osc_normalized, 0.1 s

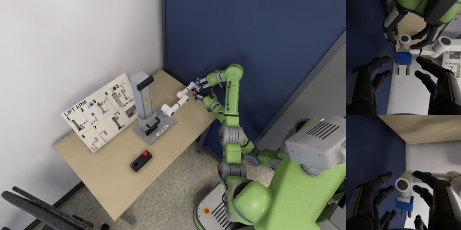R 681 -201 900, 98 -17 -11, 17 99 0, 43, tips 18 -29 147, 18 30 147, -18 29 146, -18 -29 146. L 670 -201 994, 68 3 -73, -10 99 -5, 55, tips 19 35 146, 18 -36 146, -18 -35 146, -18 35 146. Base. Camera 164 486 1860, 41 -37 -83, -65 -76 2

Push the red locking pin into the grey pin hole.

[-0.006, 0.002, 0.000, 0.000, 0.000, 0.000, 0.33, 0.000, 0.000, 0.000, 0.000, 0.000, 0.000, 0.000, 0.000, 0.000, 0.000, 0.000, 0.000, -0.057, 0.009, 0.026, 0.000, 0.000, 0.000, 0.13, 0.000, 0.000, 0.000, 0.000, 0.000, 0.000, 0.000, 0.000, 0.000, 0.000, 0.000, 0.000, 0.000, 0.000, 0.000]
